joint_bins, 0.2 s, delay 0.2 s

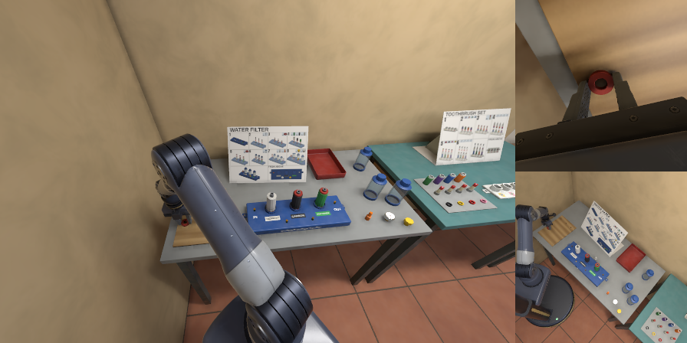R joints -7 56 76 0 49 39, 571 60 15, -1 0 -100, -53 -85 1, 35. Torso joints 527. Base. Camera 7 101 731, 58 -47 -67, -63 -78 0

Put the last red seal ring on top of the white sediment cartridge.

129 118 129 128 136 127 0 128 128 128 128
